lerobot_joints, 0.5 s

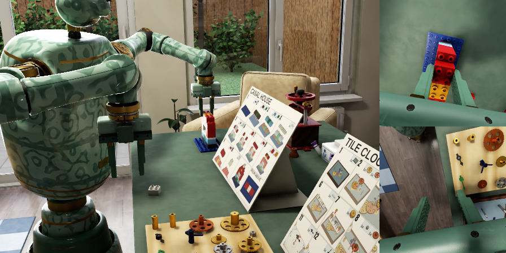R joints 109 70 -90 121 -123 118 72, 421 -320 210, -2 0 -100, 86 50 -1, 48. L joints 63 104 -66 118 117 -88 -20, 331 506 127, 0 1 -100, 88 47 0, 30. Torso joints 254. Base. Camera 870 -1111 560, -34 90 -27, 94 34 -4
{"right_j1.pos": 108.7, "right_j2.pos": 70.1, "right_j3.pos": -89.5, "right_j4.pos": 121.3, "right_j5.pos": -122.9, "right_j6.pos": 117.7, "right_j7.pos": 71.8, "right_grip.pos": 44, "left_j1.pos": 62.6, "left_j2.pos": 104.3, "left_j3.pos": -65.8, "left_j4.pos": 117.9, "left_j5.pos": 117.2, "left_j6.pos": -88.2, "left_j7.pos": -20.3, "left_grip.pos": 28, "t1.pos": 254.4, "forward.pos": 0.0, "left.pos": 0.0, "turn_left.pos": 0.0}

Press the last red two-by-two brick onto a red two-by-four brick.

{"right_j1.pos": 108.8, "right_j2.pos": 70.1, "right_j3.pos": -89.5, "right_j4.pos": 121.4, "right_j5.pos": -122.9, "right_j6.pos": 117.7, "right_j7.pos": 71.7, "right_grip.pos": 44, "left_j1.pos": 62.6, "left_j2.pos": 104.7, "left_j3.pos": -64.9, "left_j4.pos": 118.0, "left_j5.pos": 118.6, "left_j6.pos": -89.3, "left_j7.pos": -20.4, "left_grip.pos": 0, "t1.pos": 254.3, "forward.pos": 0.0, "left.pos": 0.1, "turn_left.pos": 0.0}
